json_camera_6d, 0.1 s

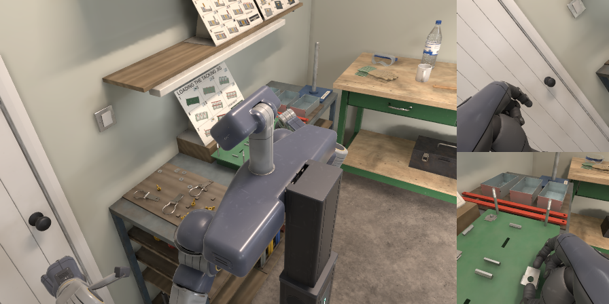R 241 -104 1779, -37 55 75, 56 -51 65, 15, tips 17 26 107, 17 66 109, 7 45 64, -10 42 57, -21 41 52. L -387 320 866, -25 53 81, 61 74 -30, 51, tips 15 -2 124, 14 -92 125, 6 -44 74, -10 -40 66, -21 -39 59. Base. Camera 1038, -7 -82 -57
{"right": {"position": [0.241, -0.104, 1.779], "rotation": [-0.742, -0.659, 0.121, 0.559, -0.510, 0.654], "gripper": 0.015, "thumb": [0.017, 0.026, 0.107], "index": [0.017, 0.066, 0.109], "middle": [0.007, 0.045, 0.064], "ring": [-0.010, 0.042, 0.057], "little": [-0.021, 0.041, 0.052]}, "left": {"position": [-0.387, 0.320, 0.866], "rotation": [0.754, -0.420, 0.505, 0.608, 0.737, -0.295], "gripper": 0.051, "thumb": [0.015, -0.002, 0.124], "index": [0.014, -0.092, 0.125], "middle": [0.006, -0.044, 0.074], "ring": [-0.010, -0.040, 0.066], "little": [-0.021, -0.039, 0.059]}, "base": [0.000, 0.000, 0.000]}

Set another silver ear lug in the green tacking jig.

{"right": {"position": [0.241, -0.099, 1.784], "rotation": [-0.742, -0.659, 0.120, 0.559, -0.510, 0.654], "gripper": 0.000, "thumb": [0.017, 0.029, 0.105], "index": [0.018, 0.060, 0.105], "middle": [0.007, 0.045, 0.064], "ring": [-0.010, 0.042, 0.056], "little": [-0.022, 0.042, 0.052]}, "left": {"position": [-0.386, 0.320, 0.866], "rotation": [0.754, -0.421, 0.504, 0.609, 0.737, -0.295], "gripper": 0.051, "thumb": [0.015, -0.001, 0.124], "index": [0.014, -0.092, 0.125], "middle": [0.006, -0.044, 0.074], "ring": [-0.010, -0.040, 0.066], "little": [-0.021, -0.039, 0.059]}, "base": [0.000, 0.000, 0.000]}
